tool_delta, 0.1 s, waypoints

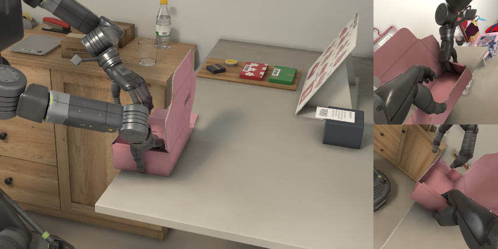R -89 819 1326, 1 100 2, 24 -2 97, 3, tips 16 51 120, 20 69 124, 5 70 124, -12 70 121, -27 71 109. L -132 726 1469, 16 98 -13, -74 21 64, 70, tips 15 -4 124, 21 -89 125, 4 -90 125, -12 -90 122, -27 -92 108. Base. Camera 1680, 2 46 89, 100 -4 0

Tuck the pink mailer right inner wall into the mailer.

R500500504500500501497t502522487i500484495m499495498r500494498l500500500 L574479513507491464499t500500500i500500500m500500501r500500500l500500500 B500500500
